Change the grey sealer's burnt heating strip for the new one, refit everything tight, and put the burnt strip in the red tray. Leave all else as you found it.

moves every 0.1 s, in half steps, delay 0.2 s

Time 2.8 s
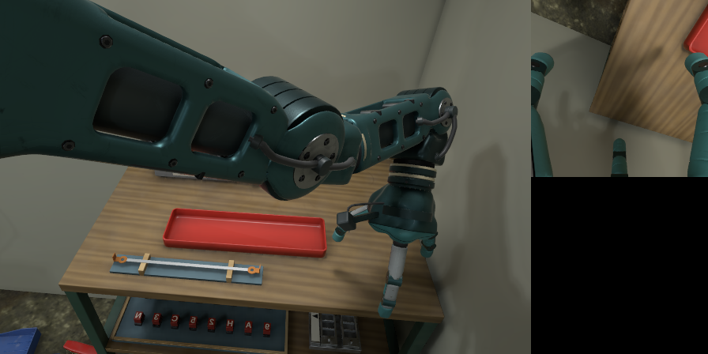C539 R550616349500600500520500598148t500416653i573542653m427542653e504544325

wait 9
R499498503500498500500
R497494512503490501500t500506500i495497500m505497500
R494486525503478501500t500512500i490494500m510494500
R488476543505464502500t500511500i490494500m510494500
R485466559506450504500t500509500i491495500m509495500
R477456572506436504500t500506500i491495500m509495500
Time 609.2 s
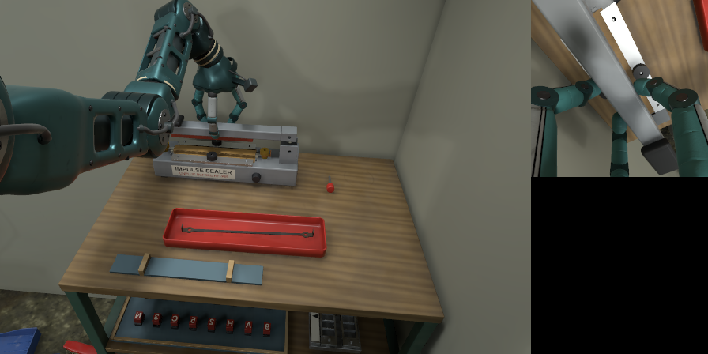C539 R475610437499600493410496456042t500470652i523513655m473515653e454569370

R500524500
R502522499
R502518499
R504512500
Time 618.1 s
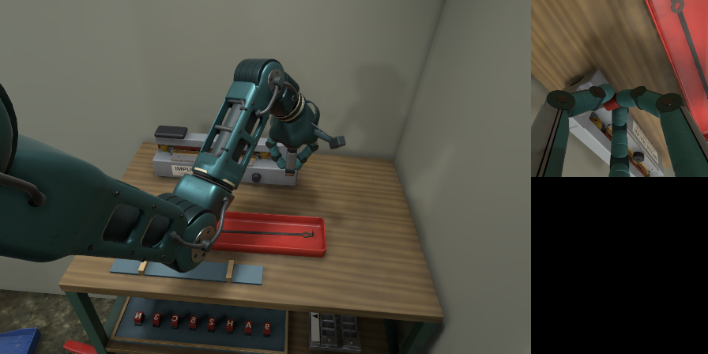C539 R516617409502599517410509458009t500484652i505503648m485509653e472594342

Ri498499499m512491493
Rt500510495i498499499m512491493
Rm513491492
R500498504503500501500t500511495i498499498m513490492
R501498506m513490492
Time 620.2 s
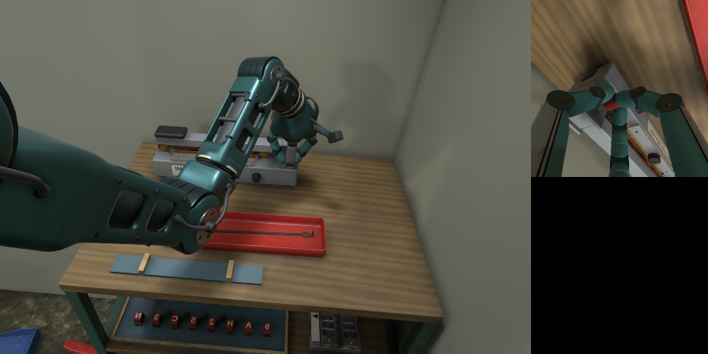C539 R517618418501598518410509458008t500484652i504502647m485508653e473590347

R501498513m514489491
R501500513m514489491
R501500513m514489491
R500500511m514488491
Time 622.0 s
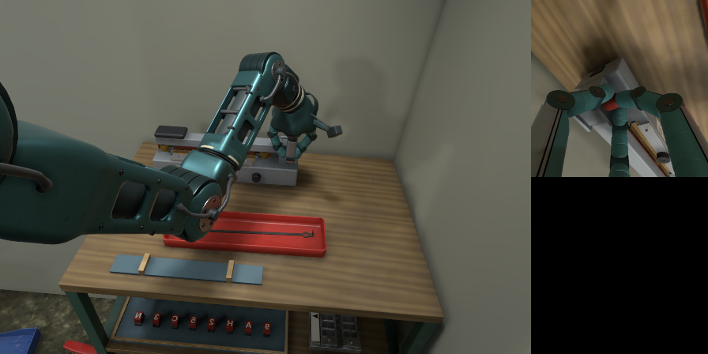C539 R517618423501598518410509458009t500484653i504502646m485509653e473588350

R501500502t500498499i503502500
Rt500494499i509505502m494503499
Ri511507504m493504500
Rt500496500i511506505m493504500
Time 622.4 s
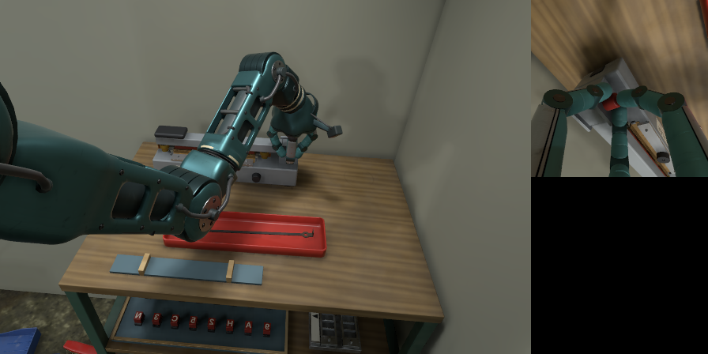C539 R517618423501598518410509458013t500481653i506503646m484509653e473588350

Ri508505504m493504501
Ri505503502
Ri503502501
Rm495503501
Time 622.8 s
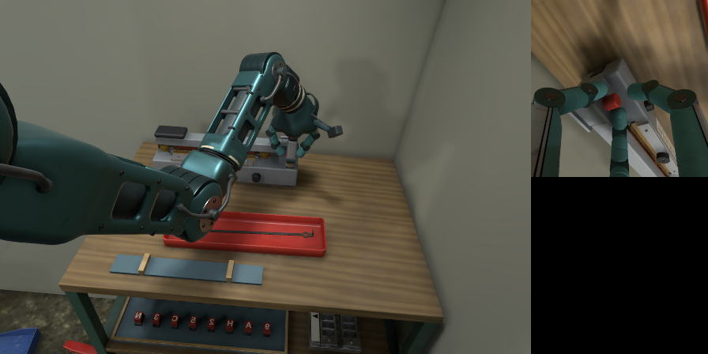C539 R517618422501598518410509458029t500476652i517510651m480512651e473588350

hold
hold
R499478503t500495500i505503500m491505501
R497454503t500490500i510506500m485509501
R494436507500500500500t500485500i514508500m480511500
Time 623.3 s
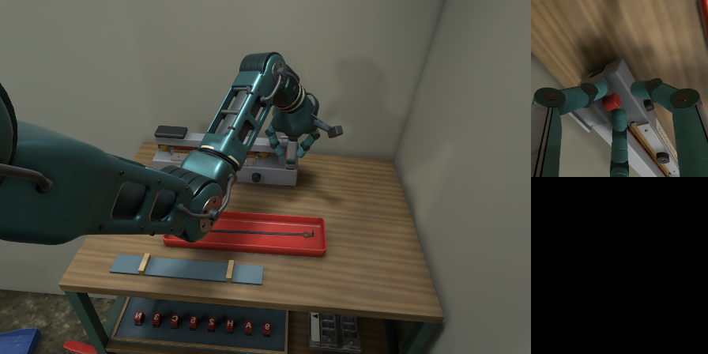C539 R517618422501598518410509458032t500475652i520512652m478513651e473588350

R486432513498498501500t500483500i516509500m476514499
R466432522492496501500t500482500i516509500m486508499
R448430535489494500500t500486500i513508500m494504500
R434430543487494499500m500500501
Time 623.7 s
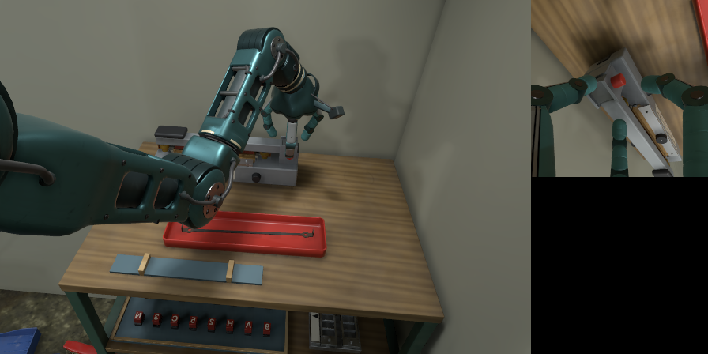C539 R516607424501598518410509457067t500460652i533519652m459524652e474584354

R428432544485494500500
R428438544485492500500
R432446539487492499500
R448460530491494500500
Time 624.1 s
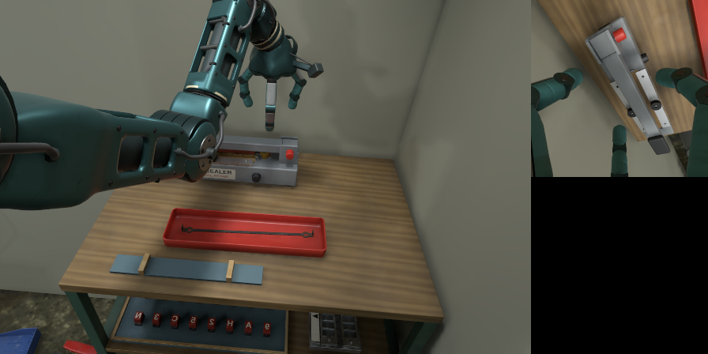C539 R503592431500600509412504453091t500447652i546527652m453527652e470572366

R463472521494496501500
R483486510
hold
hold
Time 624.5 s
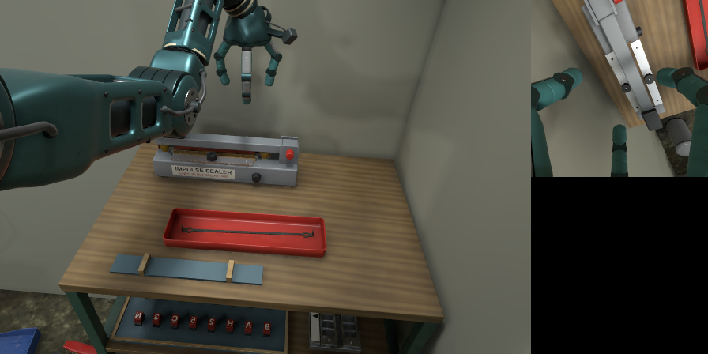C539 R492584438500600501414501449091t500446652i546527652m453527653e464560373

hold
R521516497500502500500
R543536494500504500500
R565554488498506501500
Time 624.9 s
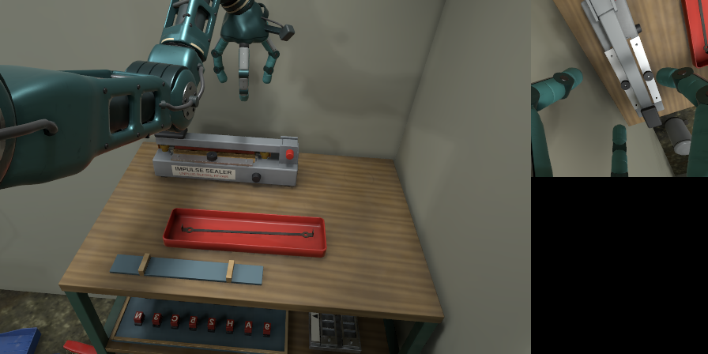C539 R491583438500600501414500449091t500446652i546527652m453527653e464560374

R577564485500508500500
R581572485500508500500
R577574485500506500500
R561574485500506500500
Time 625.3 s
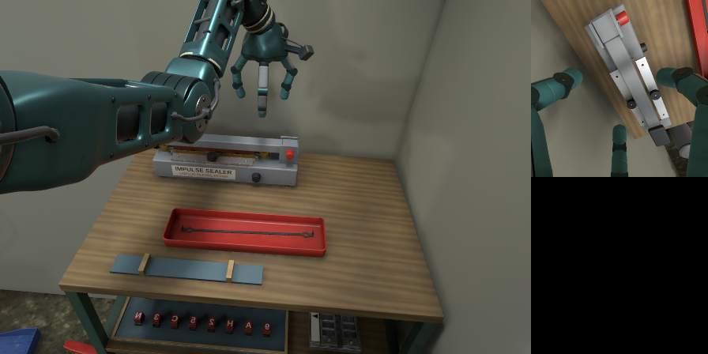C539 R503593436500600500412500452091t500446652i546527652m453527653e470563371

R543570489
R525562493
R510550498
R503538501
